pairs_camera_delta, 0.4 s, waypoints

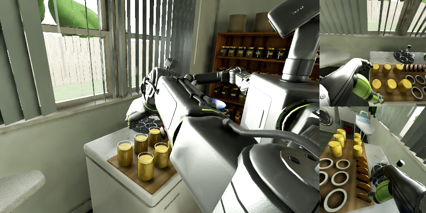R 115 28 1101, 6 100 8, -94 8 -33, 25, tips 15 27 124, 24 66 126, 6 66 126, -10 40 67, -21 39 60. L -30 46 564, 27 59 76, 92 9 -39, 89, tips 15 5 125, 21 -99 125, 4 -100 125, -12 -100 122, -28 -100 105. Base. Camera 527, 4 -94 -34

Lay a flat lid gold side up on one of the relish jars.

R: position x=+3 y=+28 z=+31 rotation rx=-7.2 ry=-1.3 rz=-2.9 grip=-5 thumb thumb_x=+0 thumb_y=+1 thumb_z=-1 index index_x=+0 index_y=-2 index_z=+0 middle middle_x=+0 middle_y=-2 middle_z=+0 ring ring_x=+0 ring_y=+0 ring_z=-1 little little_x=+0 little_y=+0 little_z=+0 | L: position x=-40 y=+82 z=+8 rotation rx=+14.0 ry=+5.9 rz=-4.6 grip=+1 thumb thumb_x=+0 thumb_y=+1 thumb_z=+0 index index_x=+0 index_y=+0 index_z=+0 ring ring_x=+0 ring_y=+0 ring_z=+0 little little_x=+0 little_y=+0 little_z=+0 | base forward=+0 left=+0 turn_left=+0.0
